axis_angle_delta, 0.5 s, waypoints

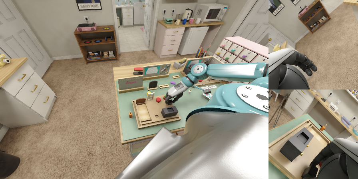R 234 -446 51, 0 2 -100, 50 87 2, 13, tips 15 28 124, 15 67 125, 7 44 64. L 418 299 196, 0 -1 -100, -94 35 -1, 60, tips 15 -9 125, 24 -84 125, 7 -84 125. Base. Head -42 47. Camera 124 -53 531, 51 -46 -73, -67 -74 0

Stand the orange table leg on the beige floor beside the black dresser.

right position: 0.0 0.0 0.9; gripper: 1.8; thumb: 0.0 -0.4 0.0; index: 0.0 0.2 0.0; middle: 0.0 -0.1 0.9
left gripper: 5.9; thumb: 0.0 -0.1 0.0; index: 0.0 0.1 0.0; middle: 0.0 0.1 0.0
base: 0.0 0.0 0.0
